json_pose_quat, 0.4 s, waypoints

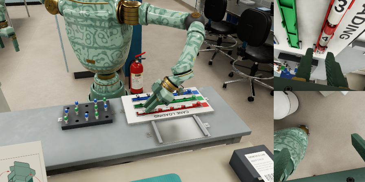R 319 -431 966, 0 0 -100, 0 -100 0, 110. L 433 463 893, 37 -54 -76, 82 58 -1, 23. Base. Camera 1077 692 1457, -75 -32 -57, -39 92 0
{"right": {"position": [0.319, -0.431, 0.966], "rotation": [0.002, 1.000, -0.002, 0.001], "gripper": 0.110}, "left": {"position": [0.433, 0.463, 0.893], "rotation": [0.309, 0.430, 0.832, -0.163], "gripper": 0.023}, "base": [0.000, 0.000, 0.000]}

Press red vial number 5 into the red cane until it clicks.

{"right": {"position": [0.320, -0.430, 0.966]}, "left": {"position": [0.433, 0.463, 0.895], "rotation": [0.310, 0.433, 0.831, -0.159]}}
